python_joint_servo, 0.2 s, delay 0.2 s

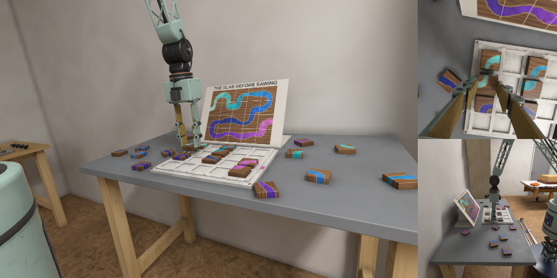R joints -2 40 120 -1 19 2, 683 20 886, 0 0 -100, 1 -100 0, 50. Torso joints 155. Base. Camera 20 -489 1102, 82 52 -25, 51 -86 -11
arm.servo_j([-0.033, 0.698, 2.101, -0.009, 0.339, 0.032])
arm.gripper.move(0.050)
torso.move(0.155)
base.move(0.000, 0.000, 0.000)

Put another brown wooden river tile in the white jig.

arm.servo_j([-0.032, 0.726, 2.101, -0.009, 0.311, 0.031])
arm.gripper.move(0.041)
